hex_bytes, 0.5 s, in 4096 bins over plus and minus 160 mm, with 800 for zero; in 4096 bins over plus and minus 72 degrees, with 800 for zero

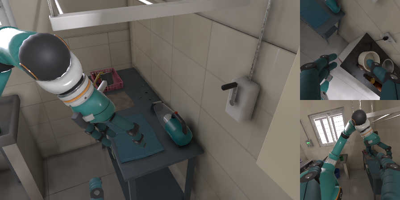R -137 254 137, -46 7 88, 88 11 45, 126, tips 0 -75 146, 12 74 147, -12 74 147. L -68 349 360, 40 90 16, 83 -29 -47, 72, tips 0 49 146, 12 -40 147, -12 -40 147. Camera 1634, -1 56 83, 100 2 0

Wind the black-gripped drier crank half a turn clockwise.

800800800800800800000800800800800800800800800800B6EA38B6F67A8EE4C499B8007AA7F48008467F48008467F4
